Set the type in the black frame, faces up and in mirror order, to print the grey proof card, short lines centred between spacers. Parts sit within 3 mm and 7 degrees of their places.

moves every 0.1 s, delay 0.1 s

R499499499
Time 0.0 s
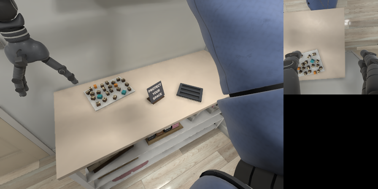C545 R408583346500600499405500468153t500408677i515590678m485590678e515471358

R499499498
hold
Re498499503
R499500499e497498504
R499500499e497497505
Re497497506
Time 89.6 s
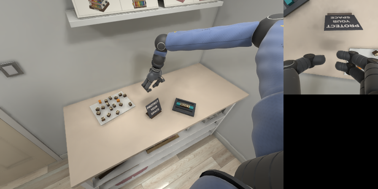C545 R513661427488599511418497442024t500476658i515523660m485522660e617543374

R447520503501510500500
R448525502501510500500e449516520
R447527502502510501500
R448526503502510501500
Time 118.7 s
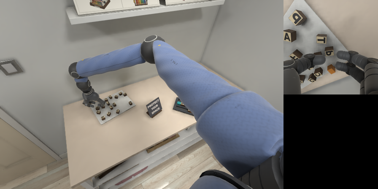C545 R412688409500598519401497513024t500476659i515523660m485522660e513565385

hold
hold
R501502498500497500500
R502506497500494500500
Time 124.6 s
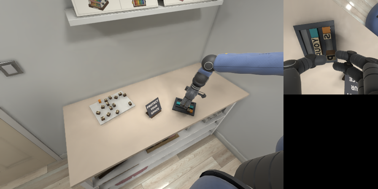C545 R579681405488599509445501417016t500479658i515519661m485516659e665553333

R507514499501499500500e501504499
R503508499501499500500
hold
hold
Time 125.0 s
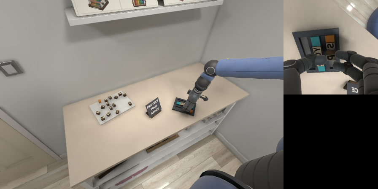C545 R583687405488599509447501415016t500479658i515519661m485516659e666554331

R499498499
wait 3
R498498499
hold
hold
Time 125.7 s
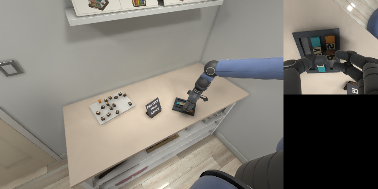C545 R583688405488599509447502415016t500479658i515519661m485516659e666554331

Rt500503500i500494497
hold
hold
R499502499500499502500
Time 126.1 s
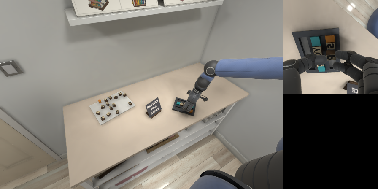C545 R583688405488599509447502415016t500479660i515519660m485516659e666554331

R499505499500497504500t500504498m500499500
R500507498
R501506498
R500505498
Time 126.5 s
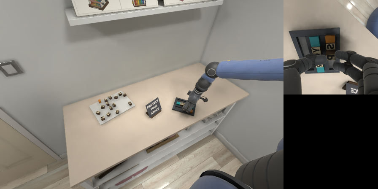C545 R583690405484598509449500414016t500479660i515519660m485515659e666555330

R499503498
R499501498
R499499498
R499499498
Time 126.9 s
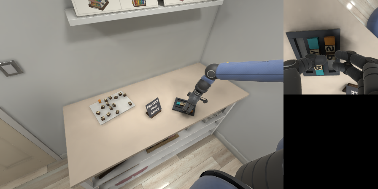C545 R583692405484598509449500414015t500479660i515519660m485515659e666556331

R499500499499500501500
R500502499
R500503500499500500500
R500503499499500500500
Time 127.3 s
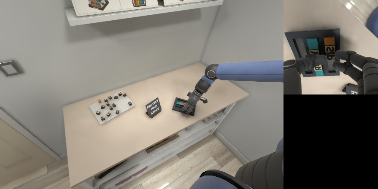C545 R583693405483598508449498414015t500479660i515519660m485515659e666556331

R500502499
hold
hold
hold
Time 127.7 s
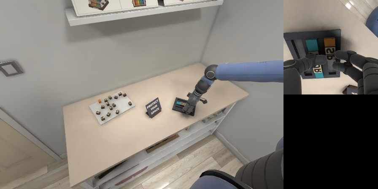C545 R583694405483598507449498414015t500479660i515519660m485515659e665556332

hold
hold
R500499498
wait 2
R500499499
hold
Rt500502499i500497499
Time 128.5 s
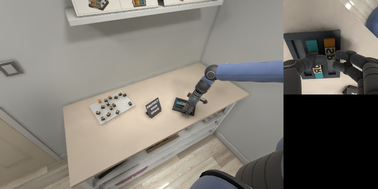C545 R584694405483598507449498414015t500479660i515519660m485515659e665556332

Rt500499500i500499500
Rt500498500i500501500m500502500
Rt500497500i500503500m500503500
Rt500495500i500505500m500505500
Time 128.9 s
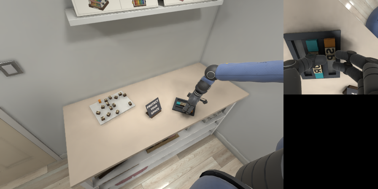C545 R584694405483598507449498414016t500479659i515519660m485515659e665556332

Ri500503500
Rt500496501m500502500
hold
R499497499t500497502
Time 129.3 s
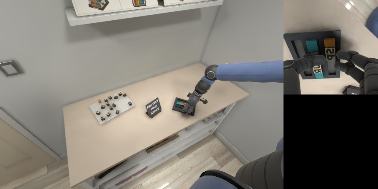C545 R584694405483598507449498414023t500475659i515523660m485520659e665556332

R499495499
R499492499
R499488499t500500499m500501500
R496479499500498500500t500502499m500502501
